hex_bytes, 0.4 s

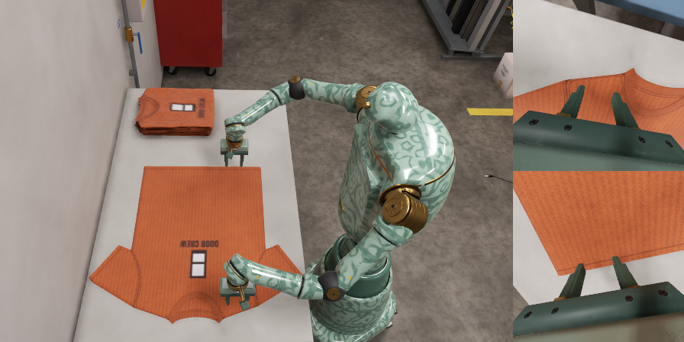R -18 1496 1376, 0 100 0, -100 0 -3, 50. L 12 1505 762, 1 100 0, -100 1 -4, 50. Base. Camera 1563, 4 75 67, 100 -5 0

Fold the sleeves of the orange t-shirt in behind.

7CF7D085C8008008008B67BB7EE84F8008008008CA800800800
